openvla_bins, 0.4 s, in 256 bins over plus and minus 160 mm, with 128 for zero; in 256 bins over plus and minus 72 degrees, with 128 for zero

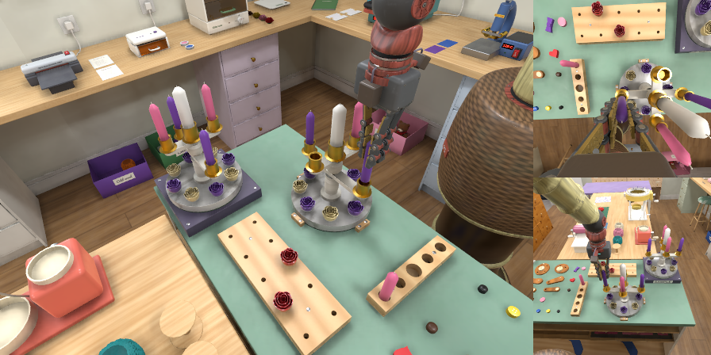R 208 -51 618, 7 71 70, -57 -54 61, 18. Camera 639, -7 -71 -70

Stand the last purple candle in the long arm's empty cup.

126 137 136 128 128 128 20
